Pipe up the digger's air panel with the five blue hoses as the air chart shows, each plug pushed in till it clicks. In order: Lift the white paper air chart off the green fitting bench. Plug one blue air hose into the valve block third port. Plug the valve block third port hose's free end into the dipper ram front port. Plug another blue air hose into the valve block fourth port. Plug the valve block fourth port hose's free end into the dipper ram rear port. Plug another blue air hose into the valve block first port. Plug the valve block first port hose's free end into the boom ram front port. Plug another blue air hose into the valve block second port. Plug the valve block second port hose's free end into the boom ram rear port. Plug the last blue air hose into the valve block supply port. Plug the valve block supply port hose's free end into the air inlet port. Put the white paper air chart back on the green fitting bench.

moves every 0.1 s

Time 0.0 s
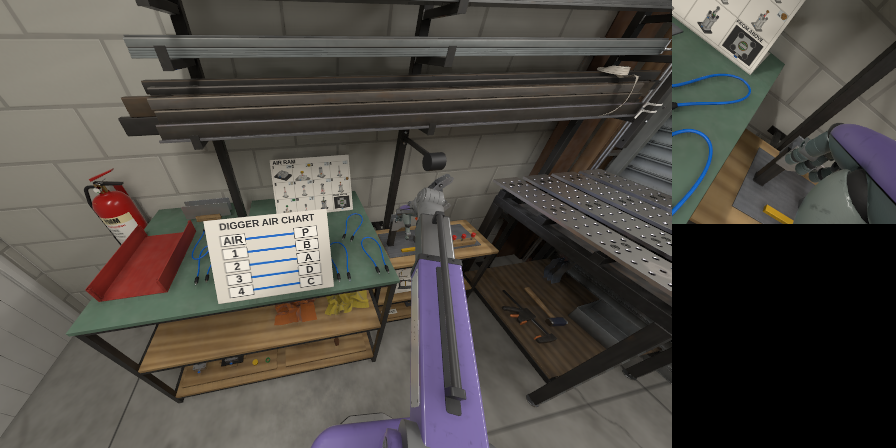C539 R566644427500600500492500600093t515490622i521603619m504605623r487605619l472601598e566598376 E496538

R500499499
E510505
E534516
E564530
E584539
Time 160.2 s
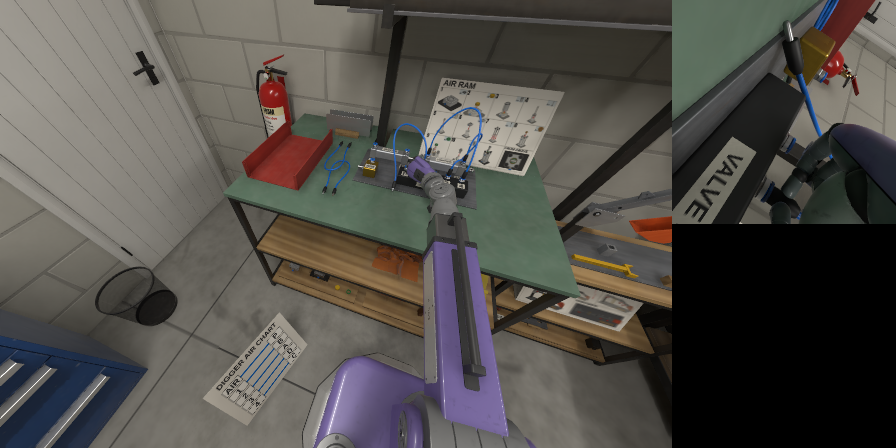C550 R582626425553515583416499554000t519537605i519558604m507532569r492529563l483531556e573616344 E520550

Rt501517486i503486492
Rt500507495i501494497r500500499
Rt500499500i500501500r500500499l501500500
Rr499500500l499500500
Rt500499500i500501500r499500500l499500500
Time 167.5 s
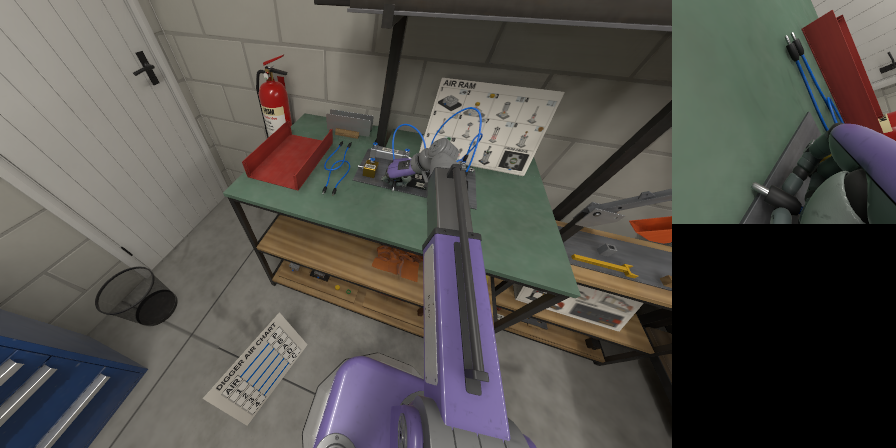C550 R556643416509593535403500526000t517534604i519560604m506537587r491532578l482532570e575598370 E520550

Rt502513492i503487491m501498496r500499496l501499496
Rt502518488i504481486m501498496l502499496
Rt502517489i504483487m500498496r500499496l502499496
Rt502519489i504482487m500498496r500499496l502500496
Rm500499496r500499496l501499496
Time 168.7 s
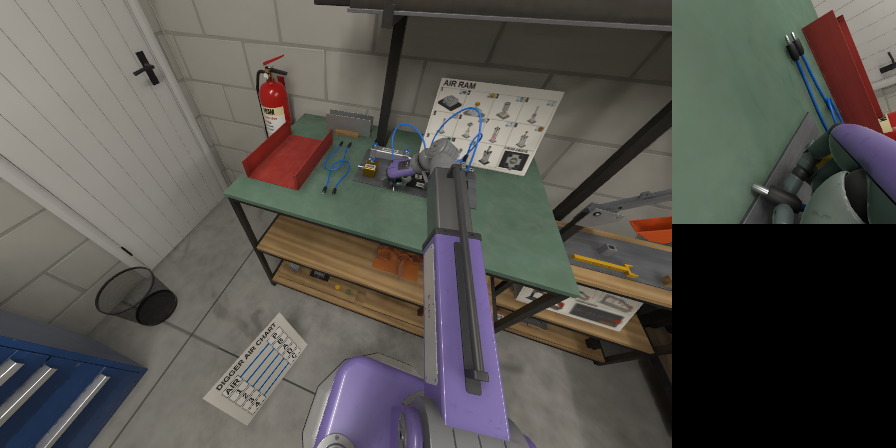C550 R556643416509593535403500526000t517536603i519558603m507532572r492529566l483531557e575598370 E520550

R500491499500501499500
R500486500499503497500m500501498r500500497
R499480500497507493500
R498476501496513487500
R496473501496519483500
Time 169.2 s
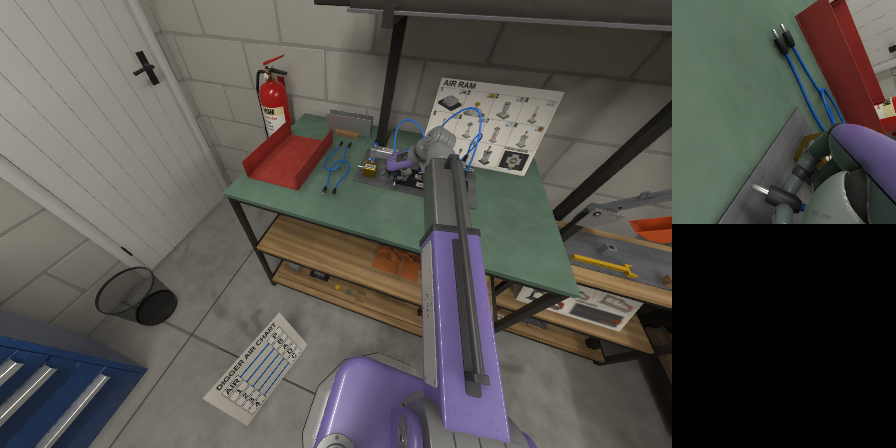C550 R558631417523593530407512536000t517536603i519558603m507533570r492529564l483531556e570585371 E520550

R496468502499524480500
R497462503502527479500
R499460505507526480500
R502461509511525482500
R510470517514523483500
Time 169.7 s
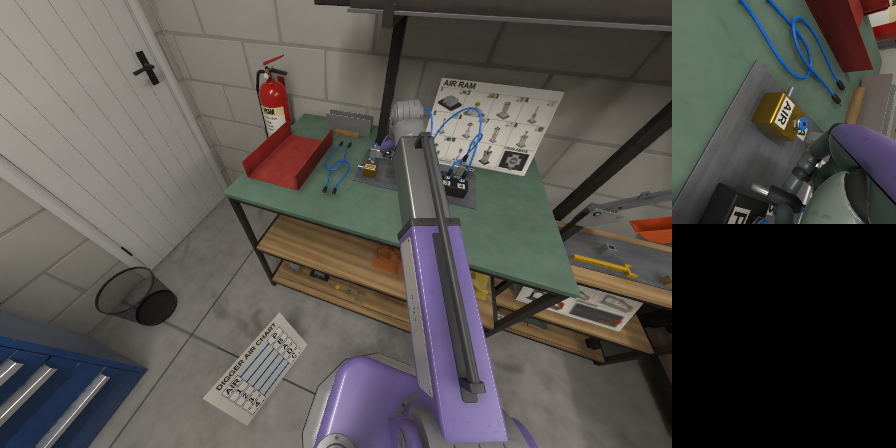C550 R557615419563576514443534574000t517536604i519558603m507533570r492529564l483531556e544574370 E520550

R518483526515519484500
R524495535517515484500
R526501541519512484500
R525505545520509484500
R522506547520506484500
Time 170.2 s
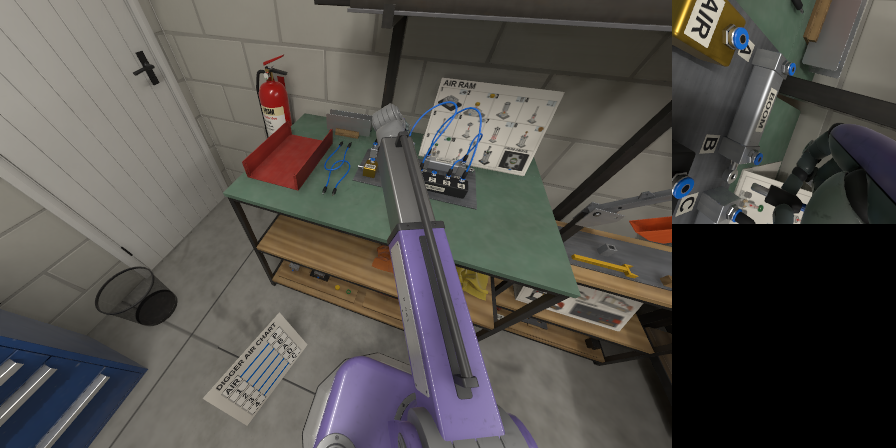C550 R570611438585552512475519595000t517536604i519558603m507533570r492529564l483531556e538583382 E520550

R517508543518502485500
R512511537516499487500
R509514525511498490500
R508515514506498494500
R506511506
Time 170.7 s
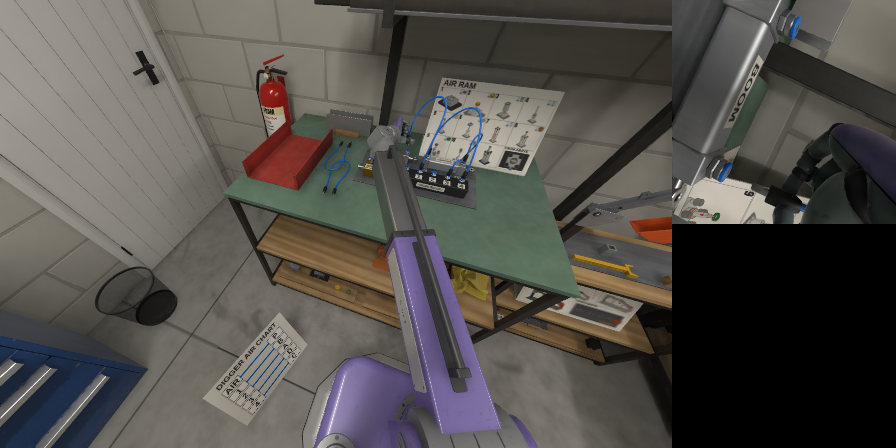C550 R578613456593530521478501597000t517536604i519558603m507533570r492529564l483531556e541597394 E520550

R504507502
R502503499
hold
hold
hold
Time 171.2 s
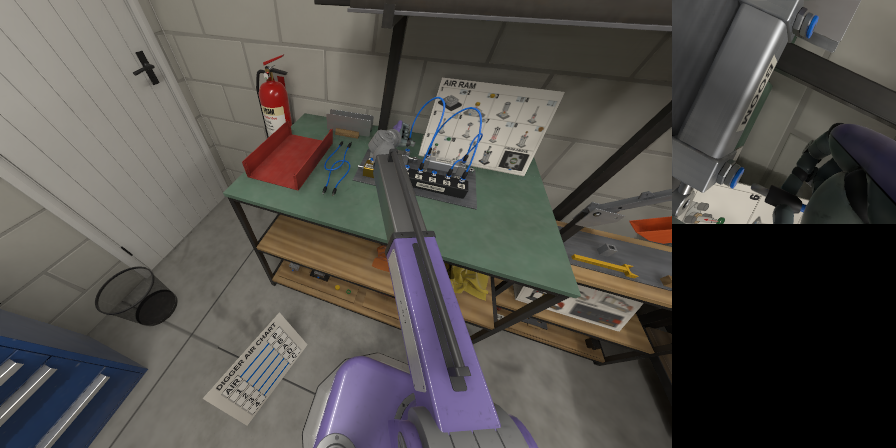C550 R579616457593529522477501597000t517536604i519558603m507533570r492529564l483531556e542599394 E520550

R501502499503500501500
R502505499505500502500
R502507498504500502500
R501507498
R501506499
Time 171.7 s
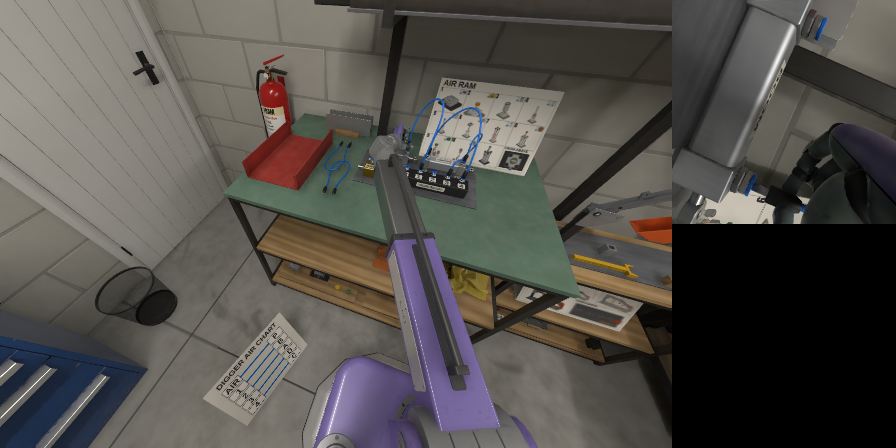C550 R580619457592530523477495597000t517536604i519558603m507533570r492529564l483531556e542603393 E520550

R500504499t504518487i504482487
hold
hold
hold
hold
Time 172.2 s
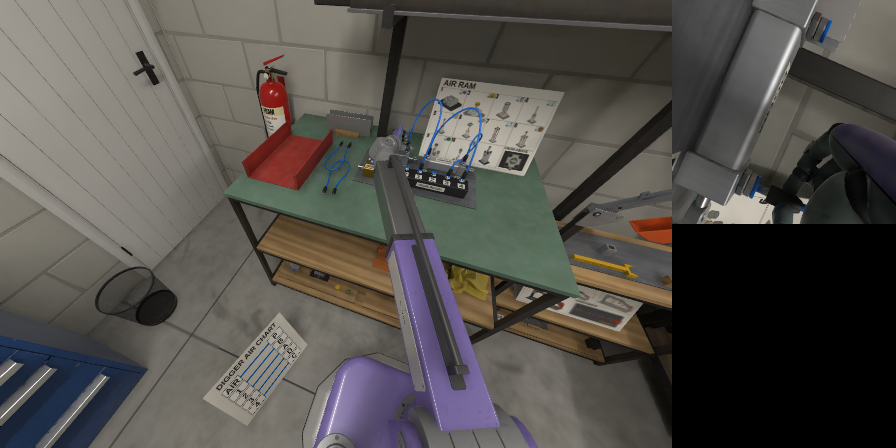C550 R578624456592530523477495597000t518537603i519558603m507533570r492529564l483531556e540608393 E520550

R501502499
R501504499
R501505499
R501505498
R501506498
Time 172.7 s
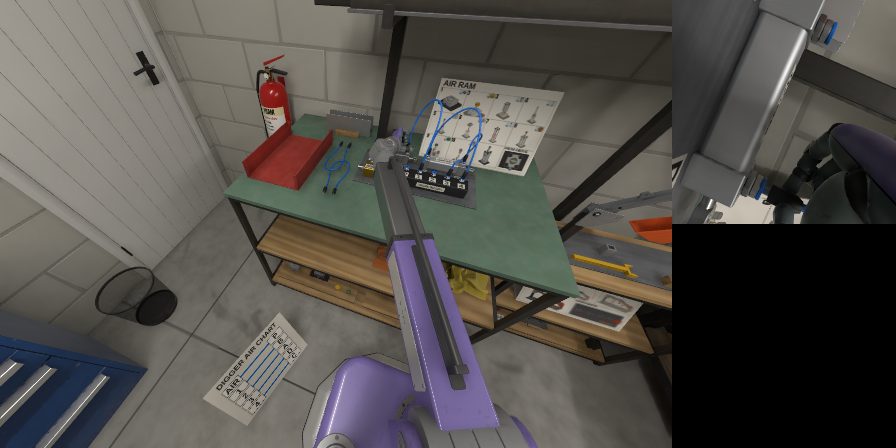C550 R578625456592530523477495597000t517537603i519559604m507533570r492529564l483531556e541609393 E520550

R501508499
R501509499500500500500
R501509499t503517489i504480486
R501508499
R501507499
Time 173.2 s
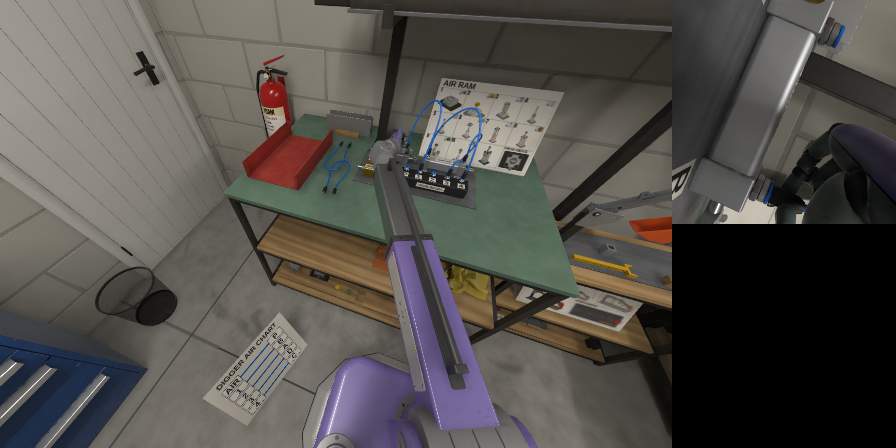C550 R578627457592530523477494597000t515537603i519559604m507533570r492529564l483531556e541611393 E520550

R501507499
R501506499
R501502499
R501499500
R501498500
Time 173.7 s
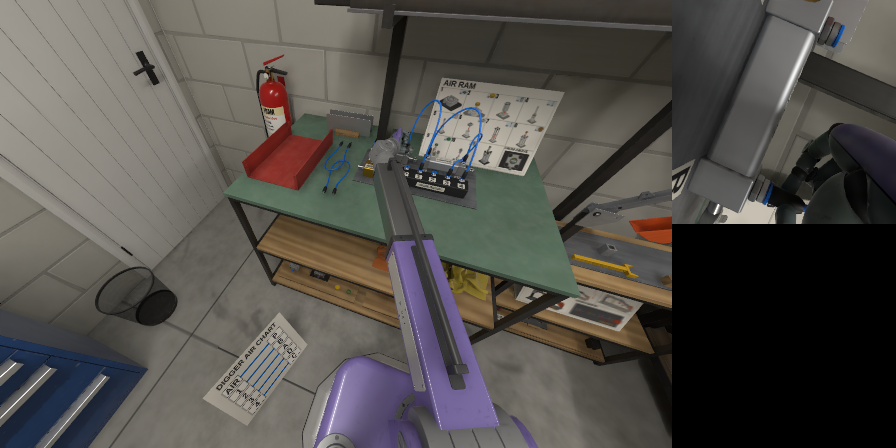C550 R578626457592531523477494597000t516537603i519559604m507533570r492529564l483531556e541610393 E520550

R500497499
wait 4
R500497499
hold
hold
R501498499
Rt503518487
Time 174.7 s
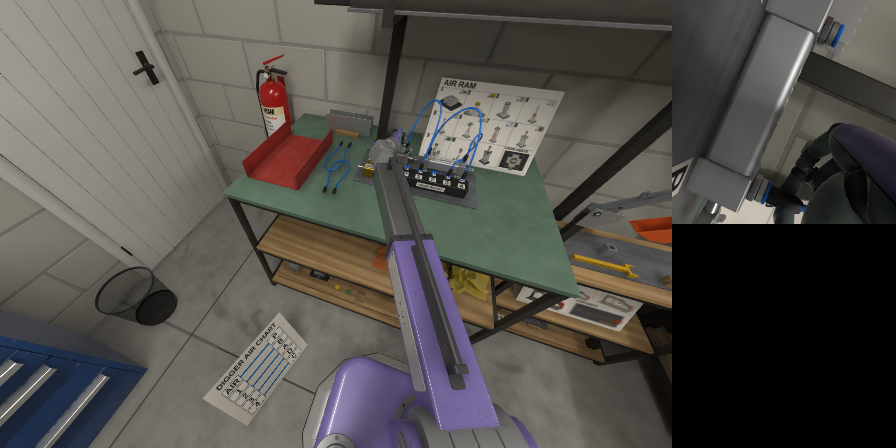C550 R580622457592530524477495597000t517537604i520558604m507533570r492529564l483531556e542606393 E520550

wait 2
Rt503516490i503483488
R500498499t501507496i501493496r500500499
Rt500499500i500501500r500500501
Rr499500500
Rr500500499
Rt500499500i500500499r500500499
Rt500498499i500501500
Rt499494501i499506501m500500504r500500503l500500502
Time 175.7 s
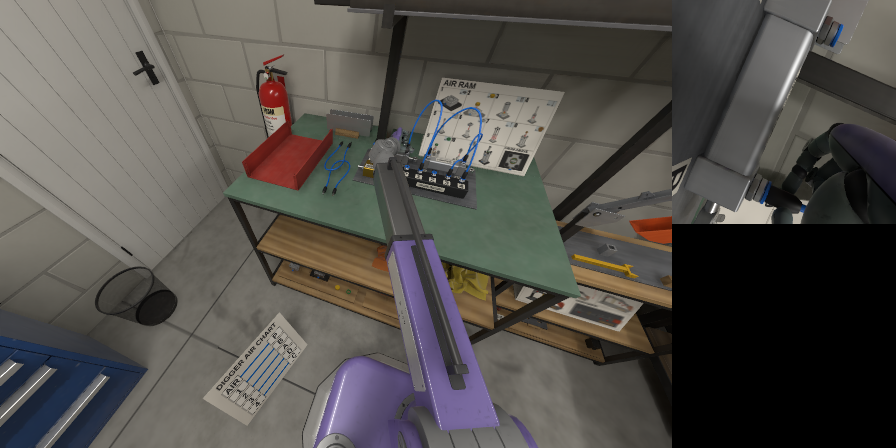C550 R580622457592530524477495597000t517534604i519561605m507533570r492528565l483531557e542606393 E520550

Rt499491501i498509501m500501510r500500505l500500505
Rt501494501i499506500m500502511r499502509l500501510
Rt501498499i499502500m500503510l500500506
Rt501501499i500499500m499502507r500501504l500500506
Rm499502505r500501503l500500505
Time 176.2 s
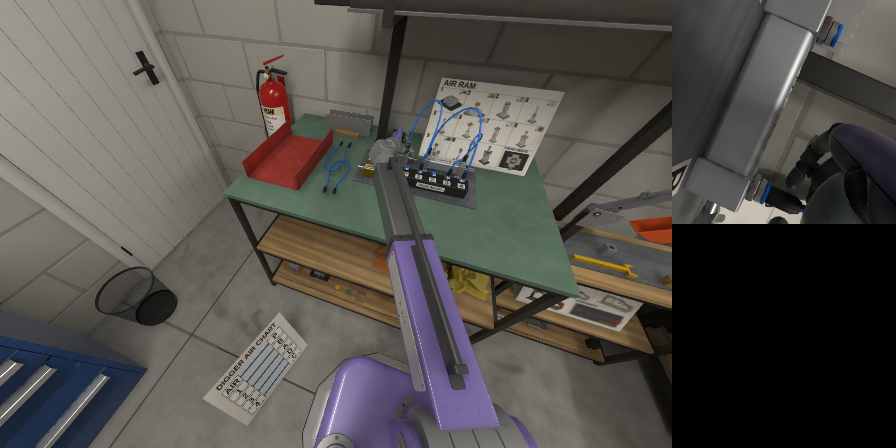C550 R580622457592530524477495597010t517527604i518568605m507535584r492530574l482531565e542606393 E520550

Ri500499500r500501503
hold
Rr500500501l500501502
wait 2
Rl500501501
R498498498
R495496497
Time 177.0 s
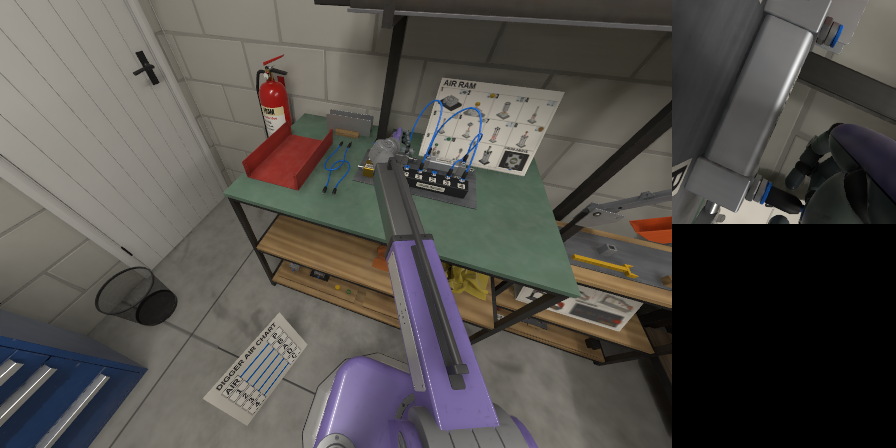C550 R579622457592530524477495597009t517528604i518568605m506536586r492531578l482532570e542606393 E520550

R489493496
R483491495
R478488493
R472483492
R468479491
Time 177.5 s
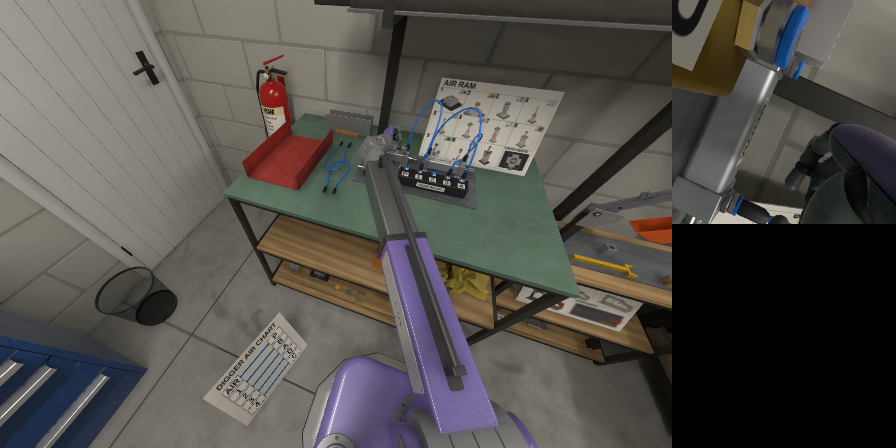C550 R569617454592530524477495597009t517528604i518568605m506536586r492531578l482532570e533602390 E520550

R466476491
R467475491
R471478491
R478483493
R486488496
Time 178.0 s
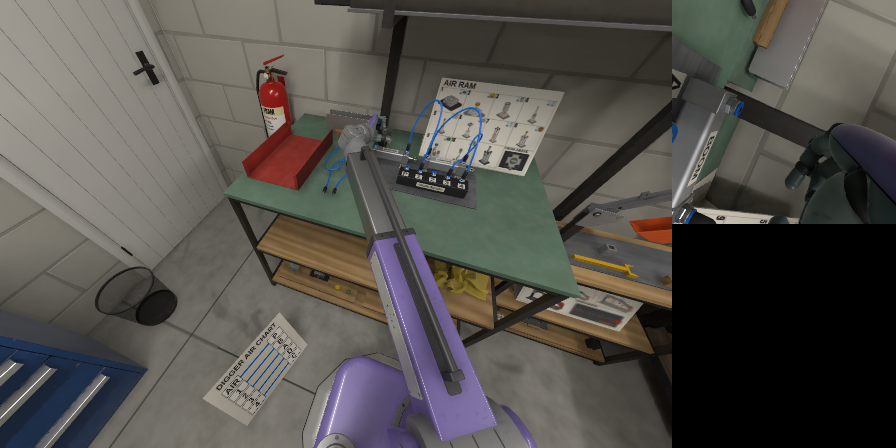C550 R550609450592530523477495597009t517528604i518568605m506536586r492531578l482532570e517596387 E520550

R494494498
R498497498
hold
R501498499
hold
hold
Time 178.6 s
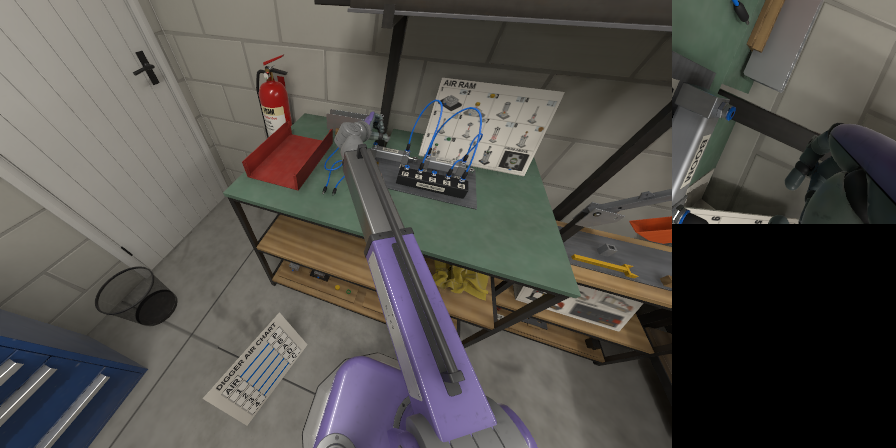C550 R549608450592530523477495597009t517528604i518568605m506536586r492531578l482532570e515595386 E520550

R501499499
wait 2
R502502497497501503500
R502508494493501508500
R500514490487501514500
R496519486481500520500
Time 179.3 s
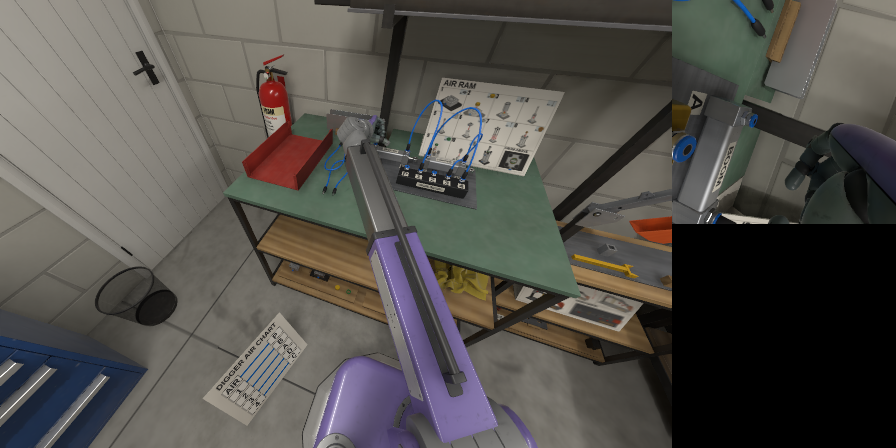C550 R548614446587547517479506598009t517528604i518568605m506536586r492531578l482532570e517591387 E520550

R488521482476497524500
R480520479473494527500
R472517478474490528500
R465516477476485529500
R462518476478482529500
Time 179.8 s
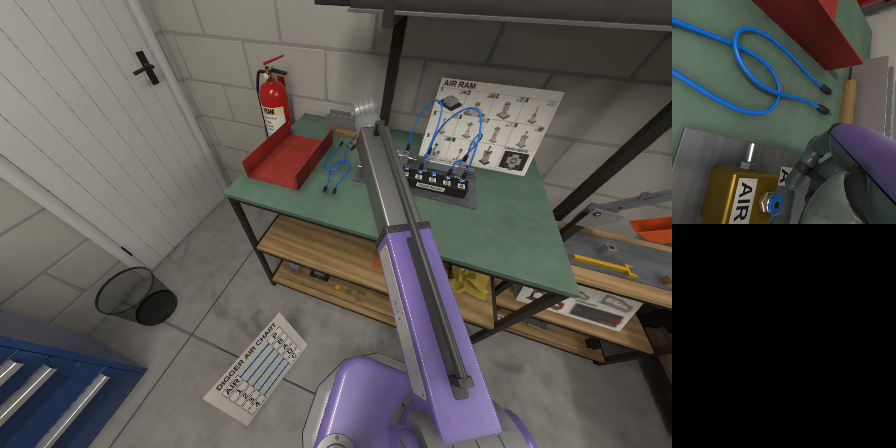C550 R533626435553585499451532581009t517528604i518568605m506536586r492531578l482532570e525580390 E520550

R460520476480480529500
R458518475484478530500
R459513474487478531500
R463507475489479530500
R470501479492481527500
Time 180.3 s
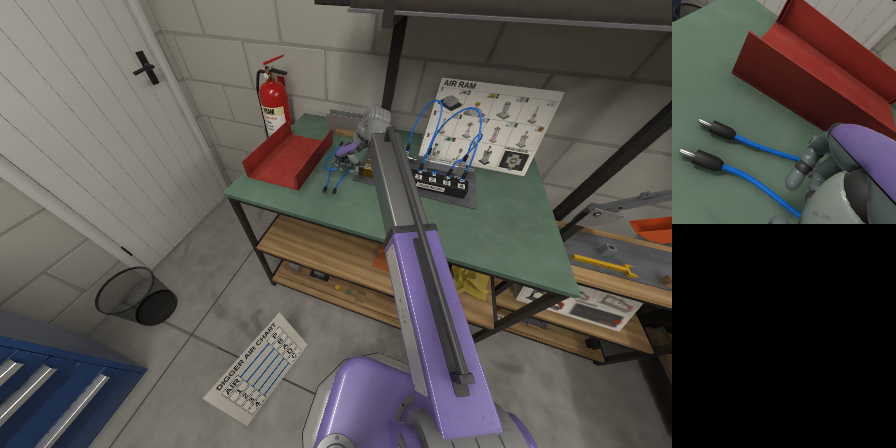C550 R509634422506599487412511546009t517528604i518568605m506536586r492531578l482532570e534586393 E520550

R479498485495486521500
R487497491497492513500
R494498495498496507500
hold
hold
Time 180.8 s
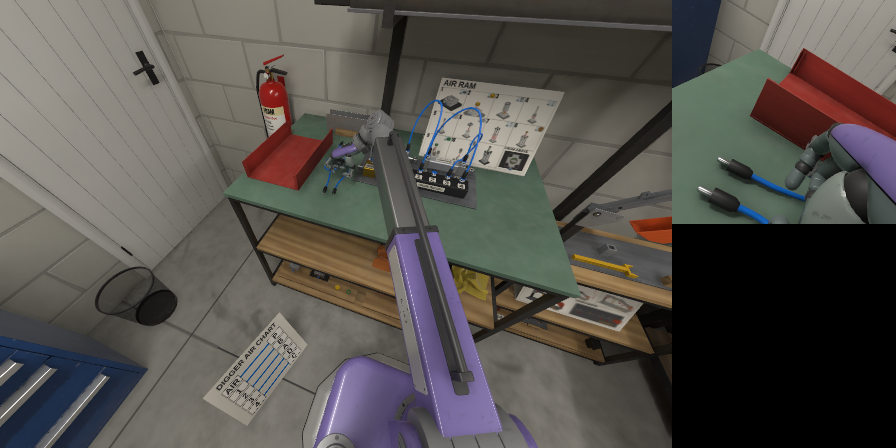C550 R504633418491598483406497535009t517528604i518568605m506536586r492531578l482532570e537590395 E520550

hold
hold
R499502495
R497506490501500500500
R494511484502499499500
R492515480502498499500
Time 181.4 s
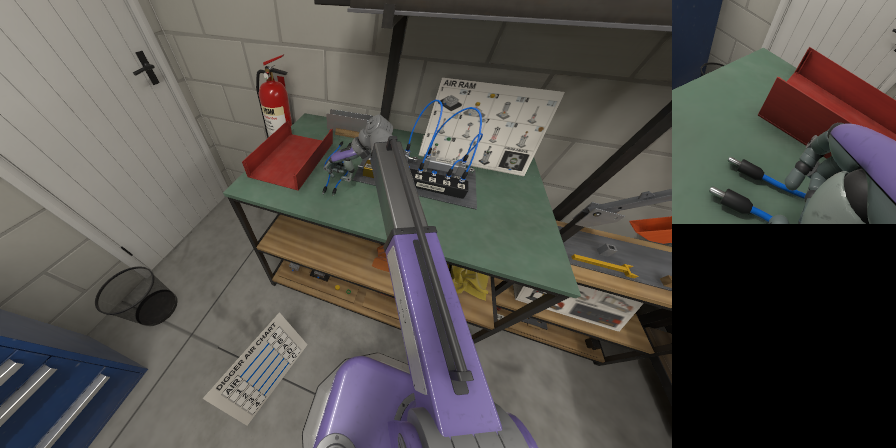C550 R502637415491598484406497535009t517528604i518568605m506536586r492531578l482532570e536593391 E520550

R492516482501498500500
R494515487
R497514493499499500500
R500511497
R501508499499500501500
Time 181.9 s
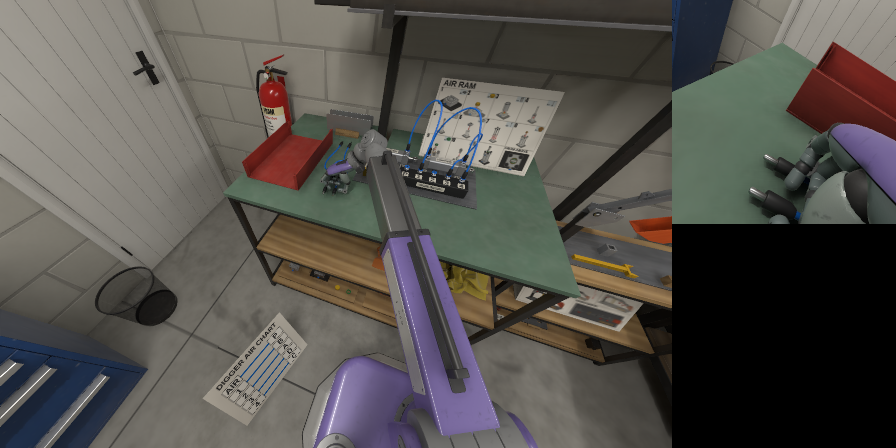C550 R499645409492598484405498533009t517528604i518568605m506536586r492531578l482532570e533600386 E520550

R501505499499500501500
hold
hold
Rt500502500i499499500
Rt500505500i500496500
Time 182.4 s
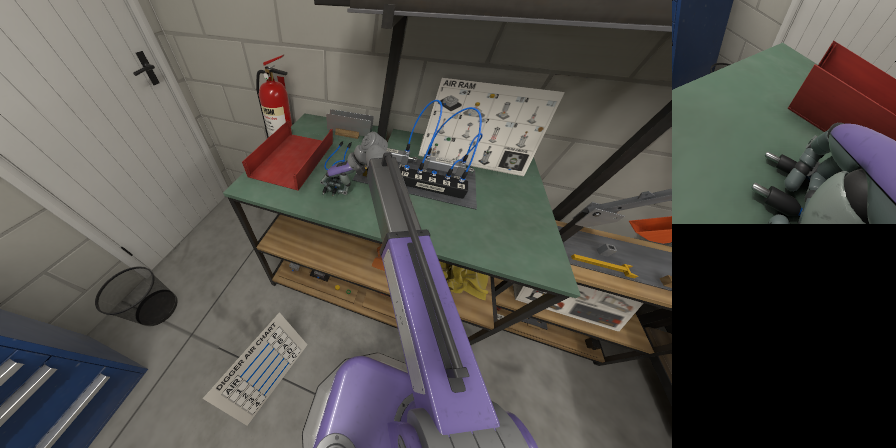C550 R499646409491598483406497533008t517528604i518566604m506536586r492531578l482532570e534601387 E520550

R500501500
Rt500504500i500496500
Ri501496500
Rt500502501i501495499
Rt500502501i501495499
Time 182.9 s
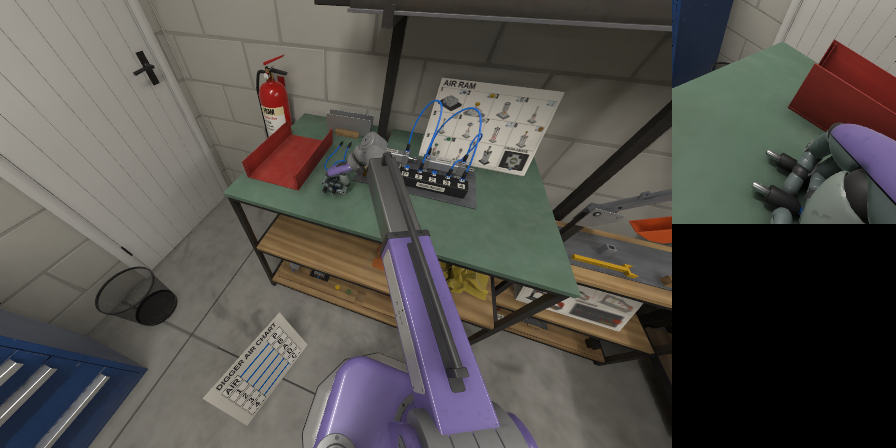C550 R499646409491598483406497533000t518533603i519560604m506536586r492531578l482532570e534601387 E520550

Rt500502499i500497498
Rt501510495i502490494m501499497r500499497l501499498
Rt502517490i503484488m501498496r500499496l501499496
Rt502518490i504483487m500498496r500499496l502499496
Rt502519489i503482486m500498496r500499496l502500496
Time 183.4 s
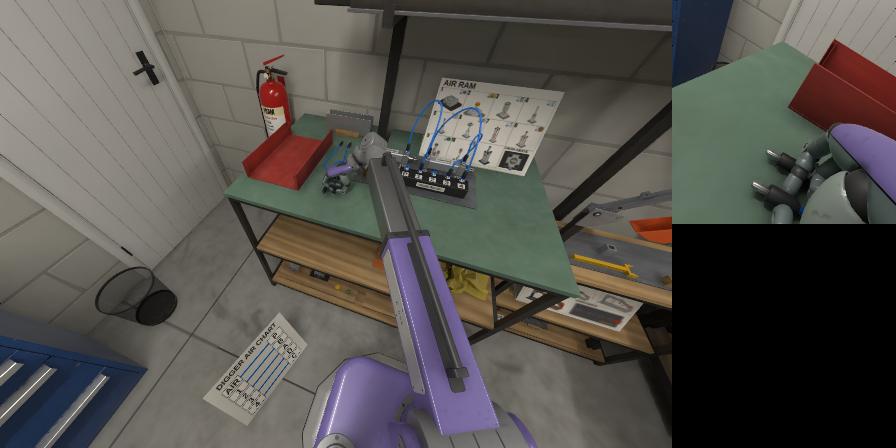C550 R499646409491598483406497533000t518535603i520558603m507534583r492530575l483531567e534602387 E520550

Rm500498496r500499496l502500496
Rt502519488i504482487m500499496r500499496l501499496
R500501499m500499496r500499496l500499496
Rm500499496r500499496l500499496
R500500499m500499496r500499496
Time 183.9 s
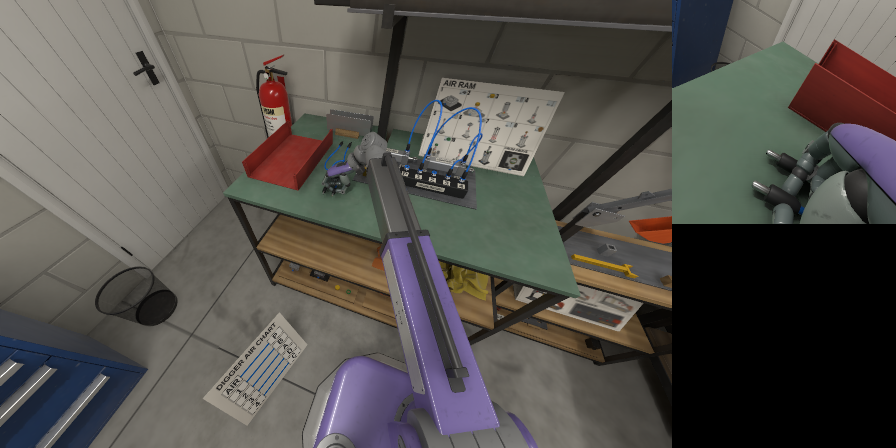C550 R499646409491598483406497533000t518536603i519558603m507532576r492529570l483530560e534602387 E520550

Rm500499496r500499496l500501498
hold
Rm500500497r500500497l500501499
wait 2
R500499498m500501498r500501498
R500498496501500499500
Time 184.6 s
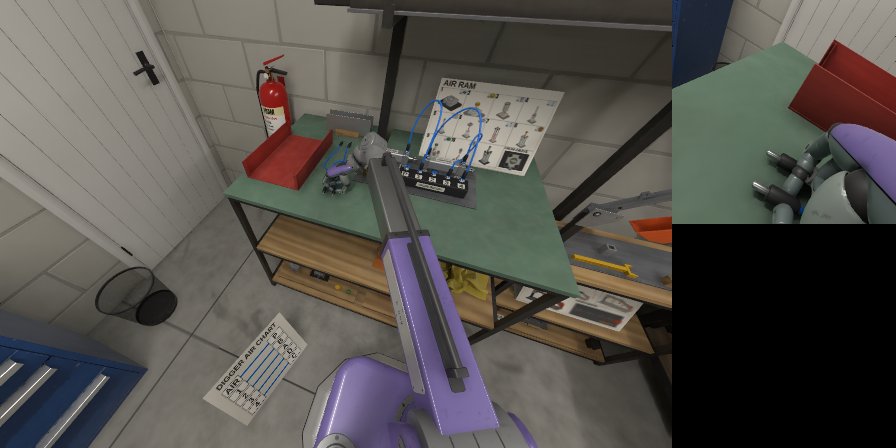C550 R499646409491598483406497533000t517536604i519558604m507532571r492528565l483531557e534601387 E520550

R499496493501501498500
R498493489502501498500t502515490i503485490r499500498l501500500
R496491483503502498500t501510493i502489494m500499499r500500497l501500499
R495491477503502498500t501508495i501491495
R494492472503502498500i502490494r500500498
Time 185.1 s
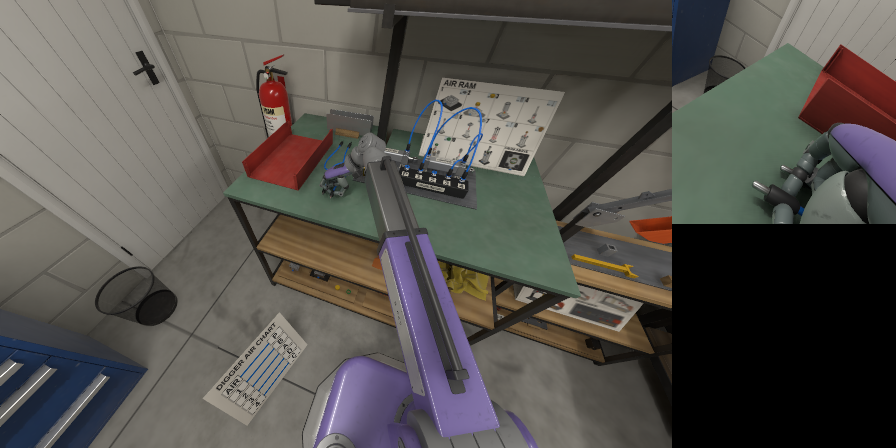C550 R497643402495599487406499535000t517536604i519559605m507532569r492528563l483531556e531598377 E520550

R493494469502502498500t502510493i503488492l500500501
R493495466502502498500t502512492i503486491m500501501r499501500
R495495465503503499500t502514490i504484489
R500493466503504499500t502516489i504483488
R506491469503504499500t502518488i505481486l501500501
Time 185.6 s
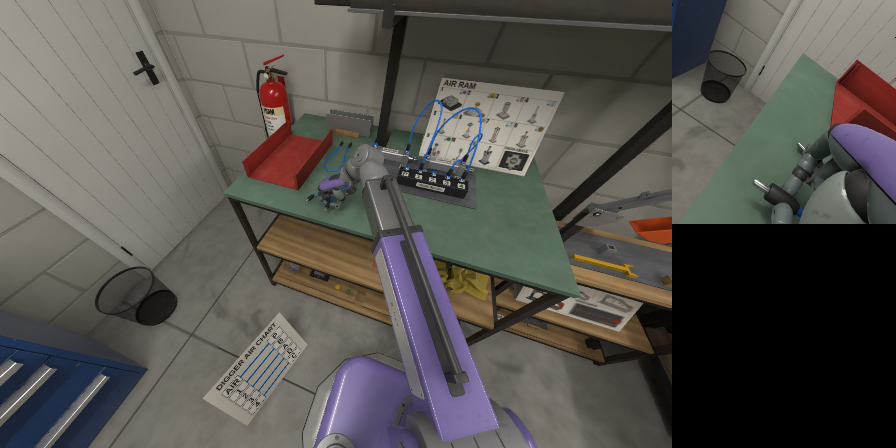C550 R495641385497600493409500540000t518536603i519559604m507533570r492529564l483531556e528596356 E520550

R511489472504504498500t502519487i505481485
R517486475505505498500
R524482482506504497500
R529478490508502497500
R532473497510500497500
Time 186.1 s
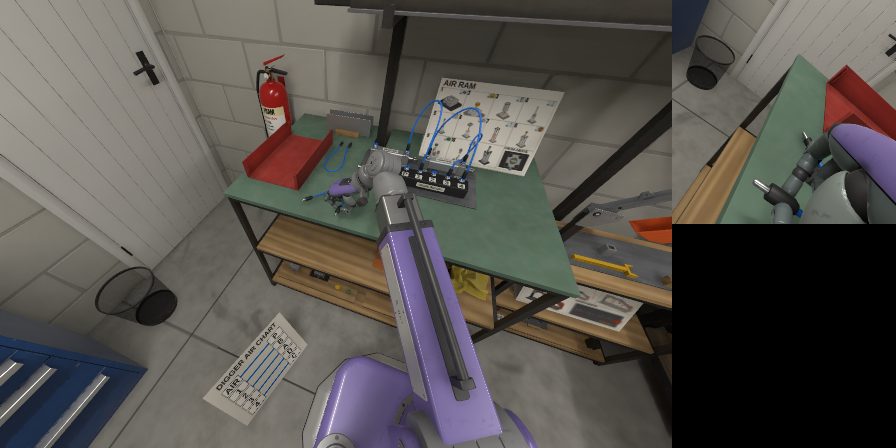C550 R505632374501600504412499547000t518537603i519558604m507533570r492529564l483531556e535590338 E520550

R532470502511498496500
R533467509512496495500
R534465513513494495500
R534462514514492494500
R534462513515492493500
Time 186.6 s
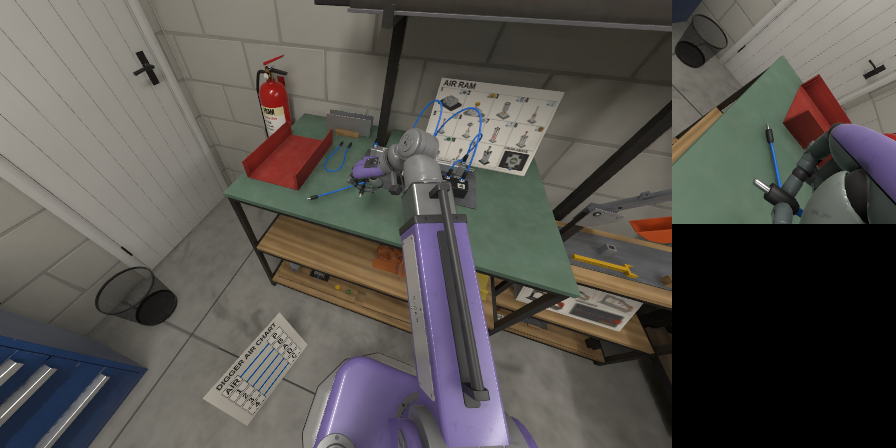C550 R523614380508596528408496538000t518537603i519558604m507533570r492529564l483531556e547576335 E520550

R535462512515492492500
R535461510515493492500
R535460508514493492500
R535460506514493491500
R535459504514494490500
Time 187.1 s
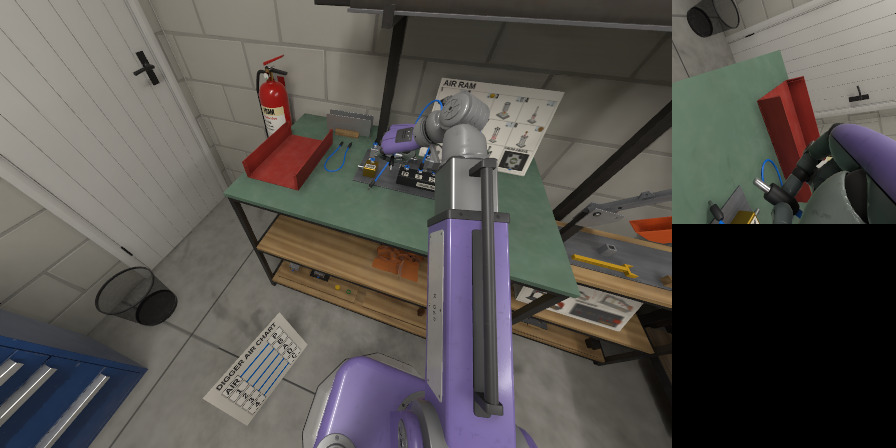C550 R542592386515583554403502524000t518537603i519558604m507533570r492529564l483531556e560561334 E520550

R534459502514494490500
R533459500514494489500
R533460498513495489500
R532461497512495489500
R528464496511495489500
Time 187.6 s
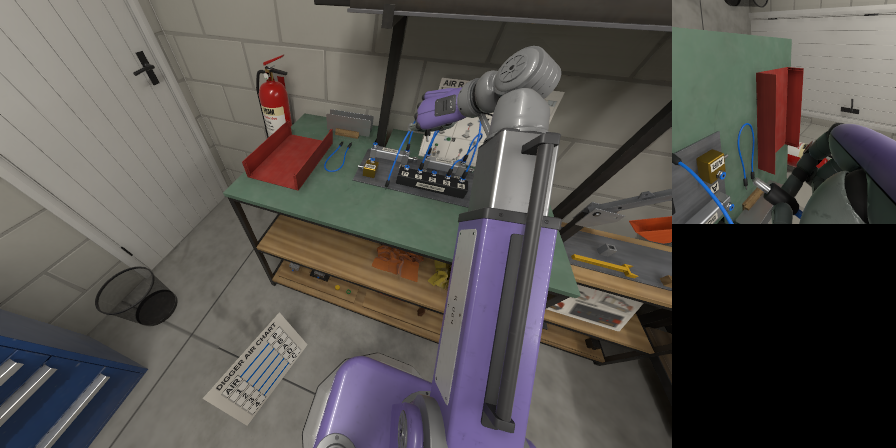C550 R560570387523563574403517515000t518537603i519558604m507533570r492529564l483531556e571546329 E520550

R522470496510496491500
R518476496508498493500
R513483497505499495500
R508489498503499497500
R504495499t501515490i504484490r500500498
